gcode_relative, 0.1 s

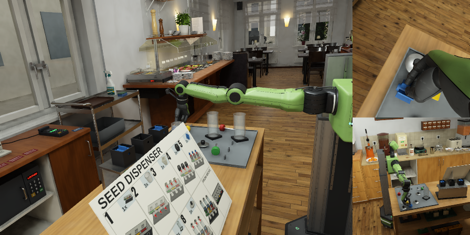R 95 -842 46, 49 -20 -85, -86 3 -50, 0, tips 16 41 122, 23 56 124, 6 56 124, -10 41 61. Base. Camera 1302 -278 519, -86 -40 -30, -40 91 -8

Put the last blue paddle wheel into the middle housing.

G91 G1 X0.3 Y-0.4 Z6.2 A-0.3 B0.0 C0.0 S0.0
M100 (thumb) 0.0 1.2 -0.2
M100 (ring) 0.0 0.5 -1.0
